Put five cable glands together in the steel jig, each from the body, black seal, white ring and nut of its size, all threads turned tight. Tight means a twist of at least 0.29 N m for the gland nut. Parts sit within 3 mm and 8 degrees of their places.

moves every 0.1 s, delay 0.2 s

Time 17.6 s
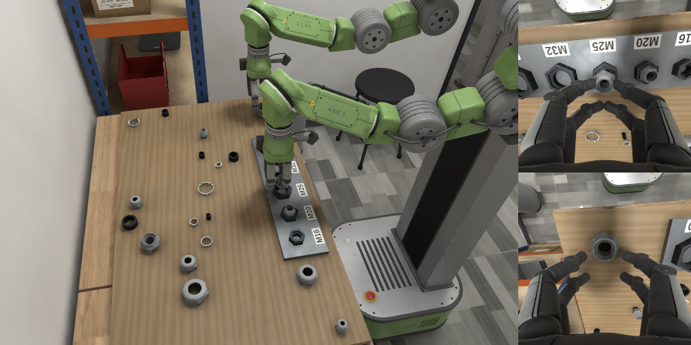C546 R504691507501600500516500401049t519468647i518532646m482532646r482468646e580640516 L515689424500600500509500400021t518518646i518481647m482492643r482506643e590645423

hold
hold
hold
L501500499
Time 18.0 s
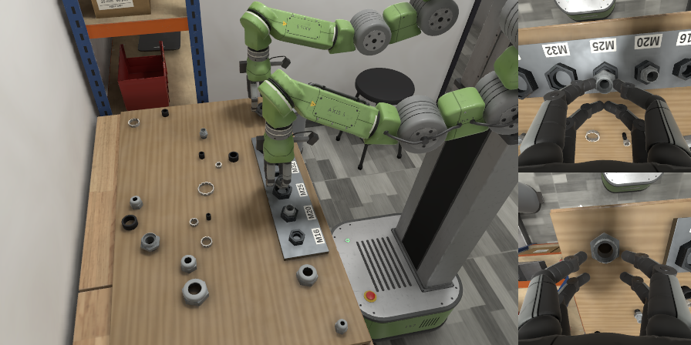C546 R504692507501600500515500401049t519468647i518532646m482532646r482468646e580641516 L515689424500600500509500400021t518518646i518481647m482492643r482506643e590645423

R501500499 L500500498
hold
hold
R501499499
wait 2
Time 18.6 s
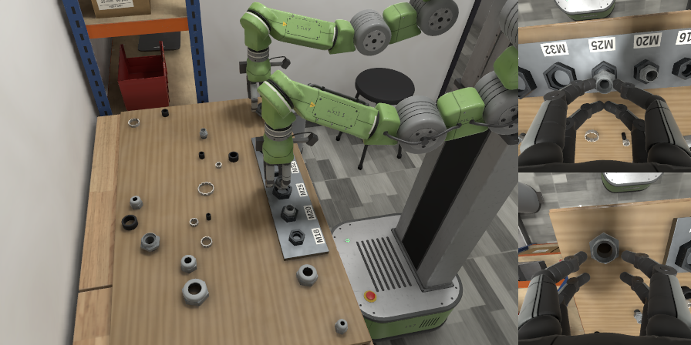C546 R504693507501600500515500401049t519468647i518532646m482532646r482468646e580641516 L515689423500600500509500400021t518518646i518481647m482492643r482506643e590645423

L502501500
L502502500
L503504499
R501500500 L503505499501500501500
R501502500 L502507500
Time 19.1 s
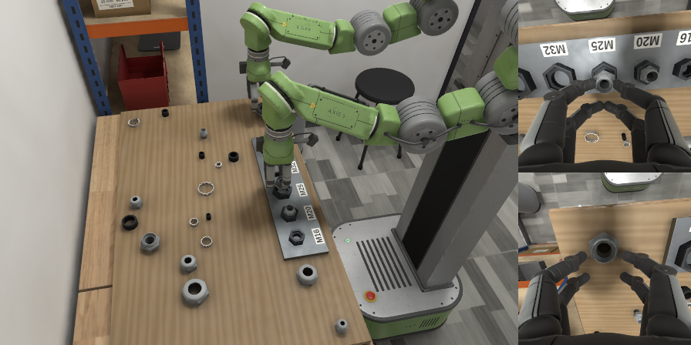C546 R504693507501600500515500401049t519468647i518532646m482532646r482468646e580641516 L515690423500600500509500400021t518518646i518481647m482492643r482506643e590645423

R501504500 L501506500
R501506500 L501506500
R501508500 L501506500
R502508500 L501505500
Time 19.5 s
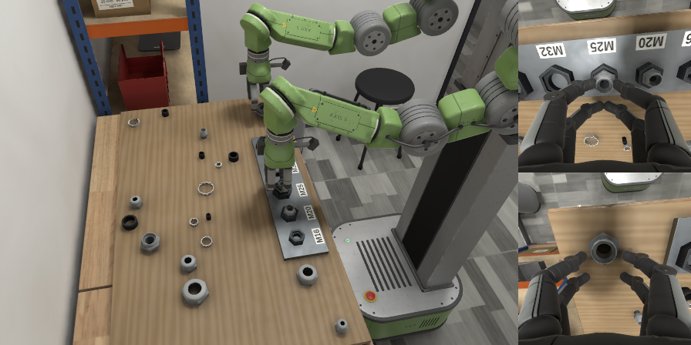C546 R504694507501600500515500401049t519468647i518532646m482532646r482468646e580642516 L516692423499600501509501400021t518518646i518481647m482492643r482506643e591647423

R502506500 L501503500
R501503500 L501502500
hold
hold
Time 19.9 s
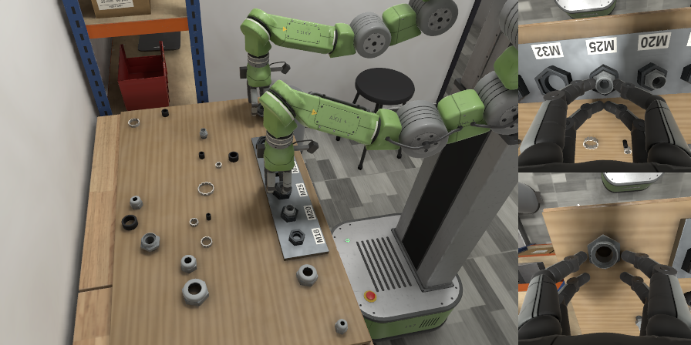C546 R504697507501600500515500401049t519468647i518532646m482532646r482468646e580643516 L516694423499600501509501400021t518518646i518481647m482492643r482506643e592648423

R501500500500500501500t500503500i500497500m500498500r500502500 Lt500493497i500511496
Rt500508500i500492500m500492500r500508500 L501500500t500498499i500504499m500501500r500499500
Rt500512500i500488500m500488500r500511500 Lt500501500i500499500m500499500r500501500
Rt500511500i500489500m500489500r500511500 Lt500501500m500498500r500502500
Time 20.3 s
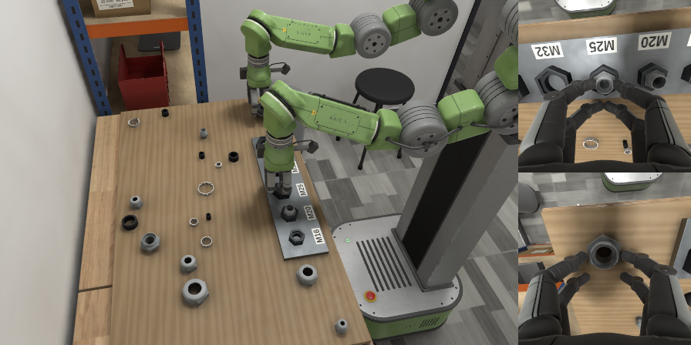C546 R504697507500600500515500401048t519468647i518532646m482532646r482468646e580644516 L515694423499600501509501400021t518518646i518481647m482492643r482506643e592648423

Rt500502499i500496499m500498499r500502499 L502499500t500502500i500498500m500498500r500502500
Rt500504497i500490496m500496498r500504498 L502498500t500502500i500498500m500497500r500503500
R501500500t500507496i500486495m500494497r500506497 L501494500t500505500i500495500m500492501r500508501
L501489499t500503500i500497500m500490502r500512502
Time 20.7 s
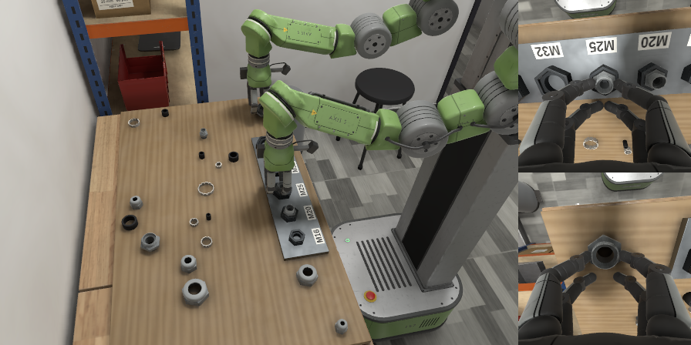C546 R504697507500600500515500401037t519475648i518527648m482521646r482479646e581644516 L516694423499600501509501400025t518520646i518479647m482491643r482508643e592648423

R501496500t500512497i500486496m500493498r500507498 L501480495m500490503r500512503
R501491499 L500473490499500500500m500493502
R501482498 L500475486m500495501r500505501
R501474495m500499500r500501500 L501484485499500499500m500497501r500503501
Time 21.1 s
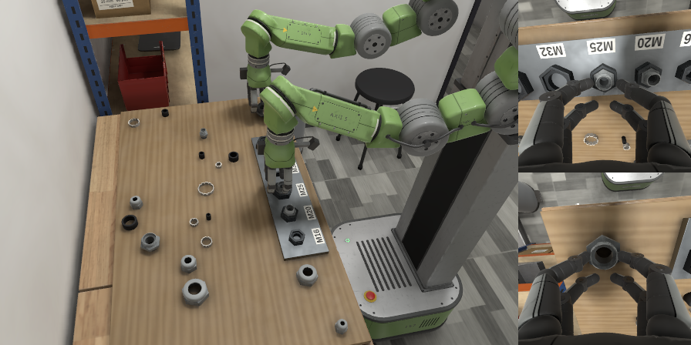C546 R504697507500600500515500401036t519474646i518526646m482515643r482485643e581644516 L516690422499600501509501400032t518524646i518476647m482482645r482518645e591646422

R502474487 L501494489
R502480476 L500500496
R503489462 L501502499
R503495450
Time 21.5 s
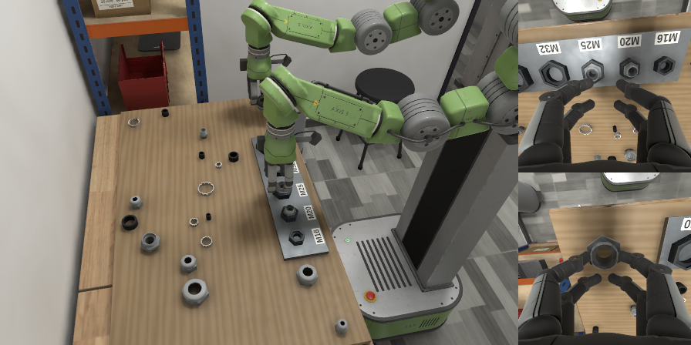C546 R504688504499600500515500401036t519475646i518526646m482513643r482487643e580640515 L516683417500600500509500400032t518524646i518476647m482477647r482523646e590642421

R504499444
R505499442499499500500
R505499447
R504500457
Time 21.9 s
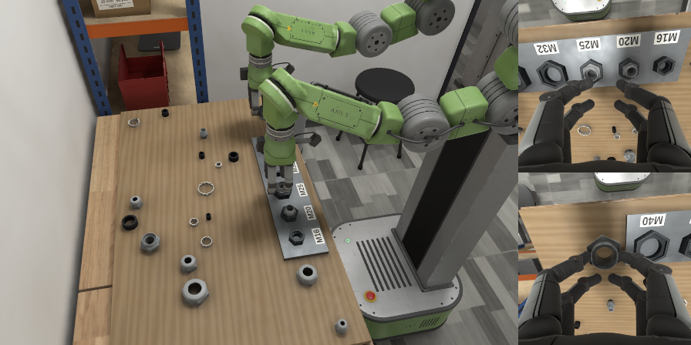C546 R505686485500600501515501401036t519475646i518526646m482513643r482487643e577639509 L516684417500600500509500400032t518524646i518476647m482476647r482524647e590642421

R502504471
R502507484
R501507494
R501505499
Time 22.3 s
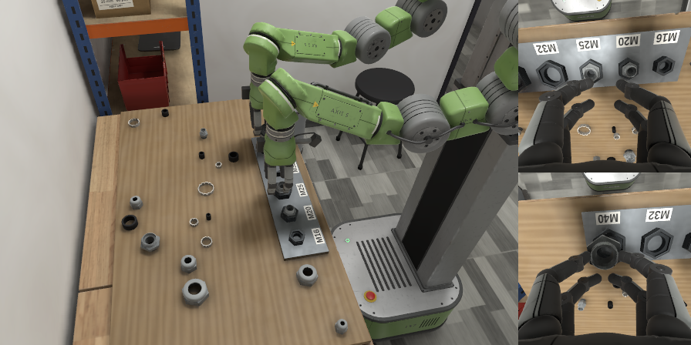C546 R507687467500600500516500401036t519475646i518526646m482513643r482487643e574639501 L516684417500600500509500400032t518524646i518476647m482476647r482524647e590642421

hold
hold
hold
hold
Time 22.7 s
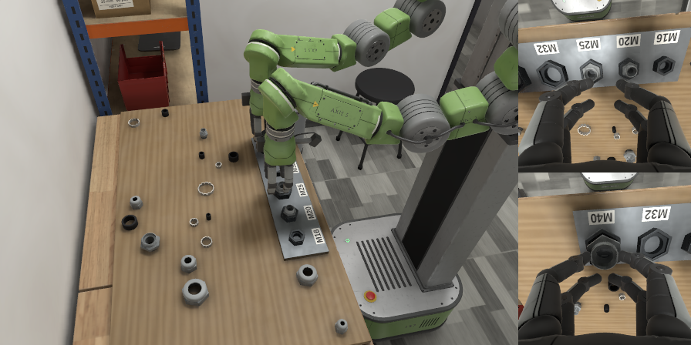C546 R507689465500600500516500401036t519475646i518526646m482513643r482487643e574641501 L516684417500600500509500400032t518524646i518476647m482476647r482524647e590642421

hold
R501499501
R501499502
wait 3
R501501500500501500500
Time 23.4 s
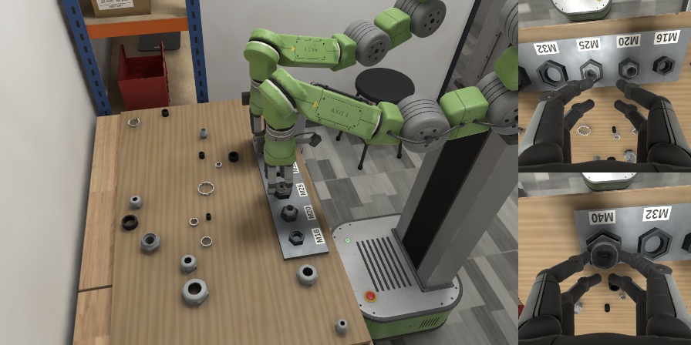C546 R507689465500600500516500401036t519475646i518526646m482513643r482487643e574641501 L516684417500600500509500400032t518524646i518476647m482476647r482524647e590642421

R501502501500502499500
R501504501500502499500
R501506501500502499500
R501507501e499500500
R501506501500501500500e500500501
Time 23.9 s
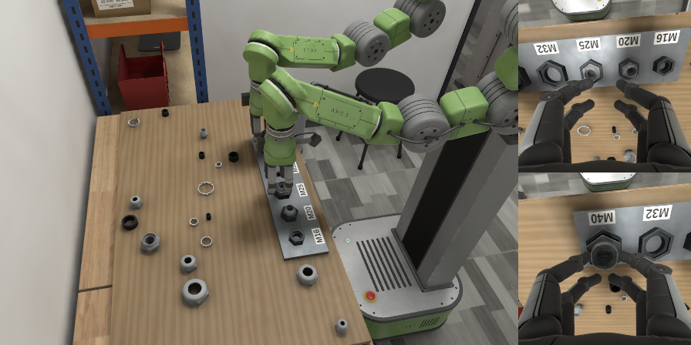C546 R507690466501600500514500401036t519475646i518526646m482513643r482487643e574641501 L516684417500600500509500400032t518524646i518476647m482476647r482524647e590642421

R501506501e500502500
R501506501e500503500
R501505500
R501504500t500510498i500485496
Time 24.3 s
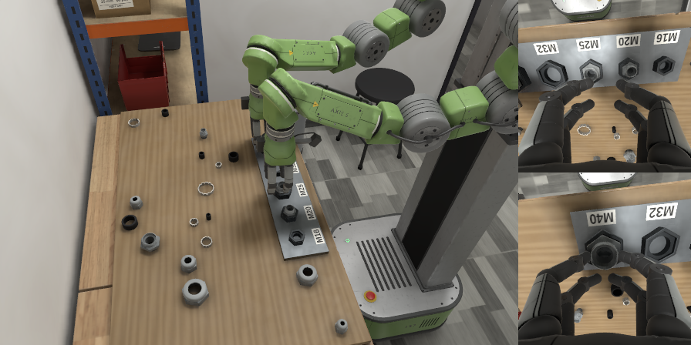C546 R507693466501600500513500401036t519475646i518526646m482513643r482487643e574641501 L516684417500600500509500400032t518524646i518476647m482476647r482524647e590642421

hold
hold
hold
Rt500505499i500492498
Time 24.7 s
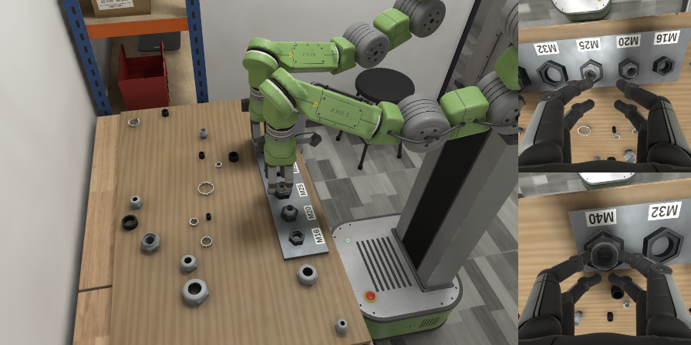C546 R507695466501600500513500401036t519474647i518527646m482513643r482487643e574642501 L516684417500600500509500400032t518524646i518476647m482476647r482524647e590642421

R501500501t500500499i500500501
Rt500499500i500501500m500501500r500499500
Rt500498500i500502500m500502500r500498500
R501499500t500498500i500502499m500503500r500497500
Rt500497500i500503500m500504500r500496500
R501496500t500494500i500507500m500513502r500487502
R502492500t500496500i500504500m500515503r500486503
R502485501i500501500m500513503r500487503
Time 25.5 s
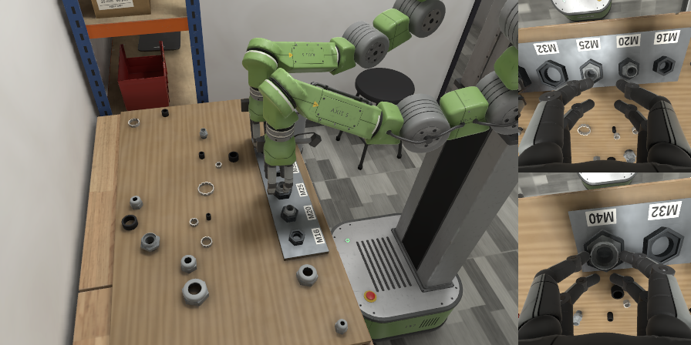C546 R507694466501600500513500401043t519471647i518530646m482516643r482484643e574642501 L516684417500600500509500400032t518524646i518476647m482476647r482524647e590642421

R501479501m500508502r500492502
R500479500
R501482500
R501489500m500501500
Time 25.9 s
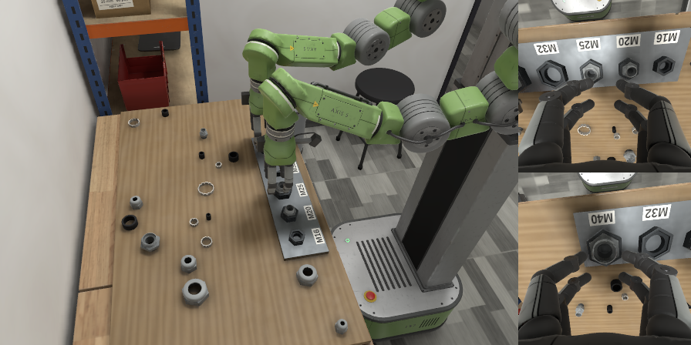C546 R507688466501600500513499401049t519468647i518533647m482531646r482470646e574640501 L516684417500600500509500400032t518524646i518476647m482476647r482524647e590642421

Rm500501500r500499500
hold
R501499501
hold
hold
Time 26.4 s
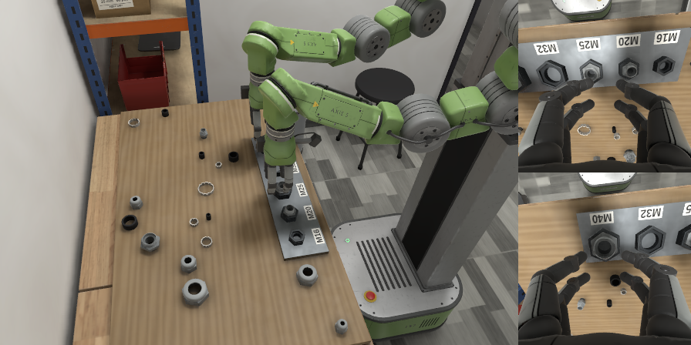C546 R507684466501600500513500401049t519468647i518532647m482532647r482468647e573637501 L516684417500600500509500400032t518524646i518476647m482476647r482524647e590642421

hold
B506502500
B516505500
B528509500
B537511500
B545513500
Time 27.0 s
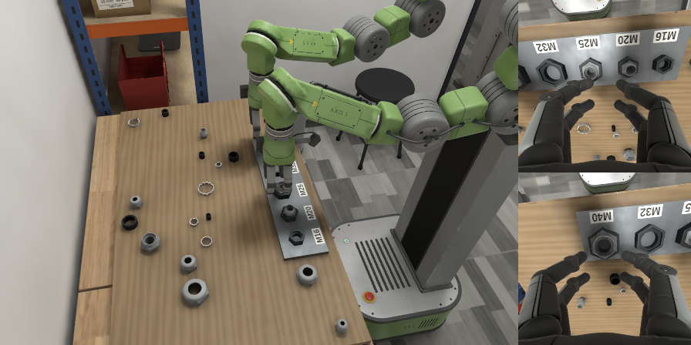C546 R505684465501600499513499401049t519468647i518532647m482532647r482468647e571637499 L514683416500600499509499400032t518524646i518476647m482476647r482524647e587642419

B549514500
B549515500
B546514500
R505497501 B541513500
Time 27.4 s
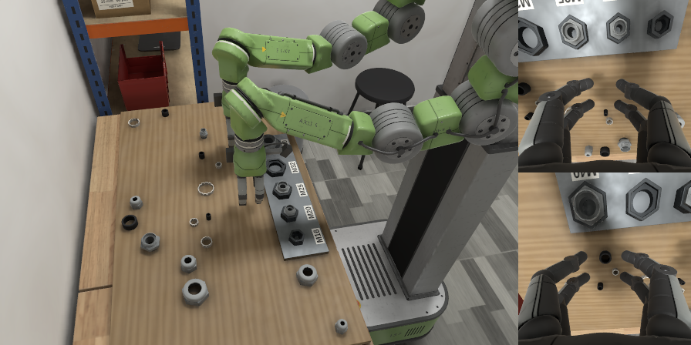C546 R488685456501600500513500401049t519468647i518532647m482532647r482468647e555637491 L497684407500600500509500400032t518524646i518476647m482476647r482524647e571642411

B533510500
B522507500
B510503500
hold
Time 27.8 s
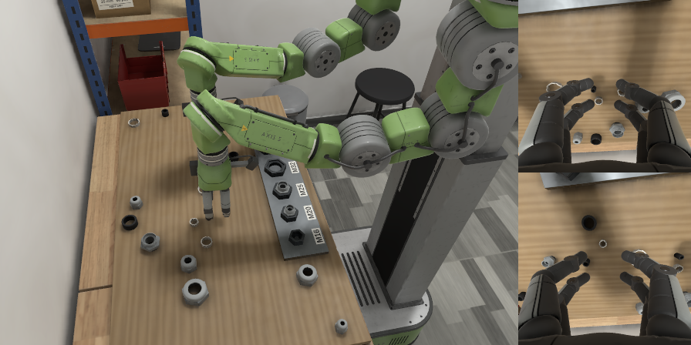C546 R472685447501600500513500401049t519468647i518532647m482532647r482468647e539637482 L481684398500600500509500400032t518524646i518476647m482476647r482524647e556642402

hold
hold
hold
hold
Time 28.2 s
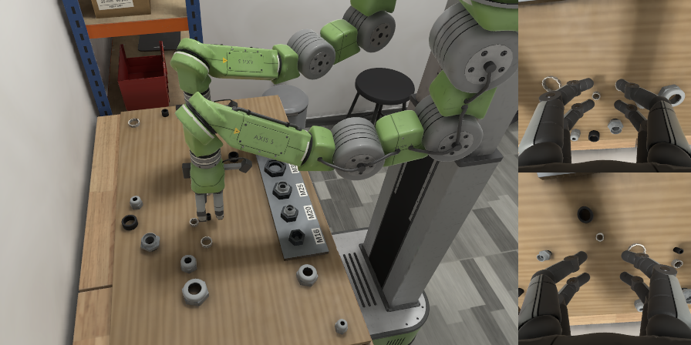C546 R470684446501600500513500401049t519468647i518532647m482532647r482468647e537637481 L479684397500600500509500400032t518524646i518476647m482476647r482524647e554642401

hold
hold
hold
hold
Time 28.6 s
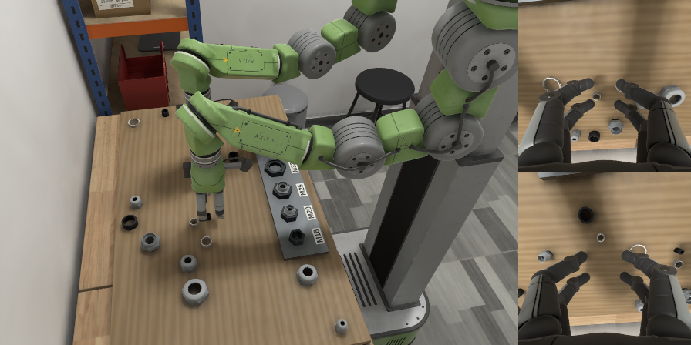C546 R470685446501600500513500401049t519468647i518532647m482532647r482468647e536637481 L478684397500600500509500400032t518524646i518476647m482476647r482524647e553642401

hold
R501499503i500501500m500501500r500499500 L499500501t500505500i500496500m500495500r500505500
R501500506 L494500500500502501500t500507500i500494500m500493500r500507500
R502499517500501500500 L484501501500505503500i500494500
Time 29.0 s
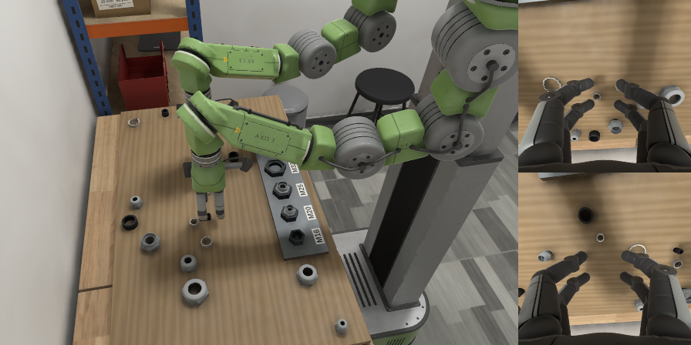C546 R470684446501600500513500401049t519468647i518532647m482532647r482468647e537637481 L479684397500600500509500400032t518524646i518476647m482476647r482524647e553642401

R504499529500502500500 L474502503500508506500
R506497544500502500500 L461502505500511509500
R509497556500503500500 L451502506500515511500
R509497563500503500500 L443503506501517513500
